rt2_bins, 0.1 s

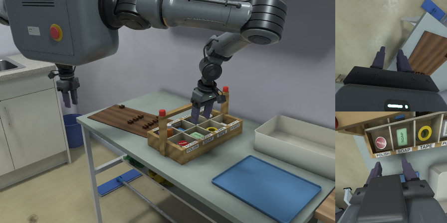R 290 -334 180, 7 19 -98, 95 -33 0, 58. L 234 310 146, -1 0 -100, 100 -2 -1, 34. Base. Camera -674 -751 666, 79 46 -40, 49 -87 -3

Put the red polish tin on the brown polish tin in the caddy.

0 128 127 129 128 128 128 64 128 128 128 128 128 128 162 128 128 128
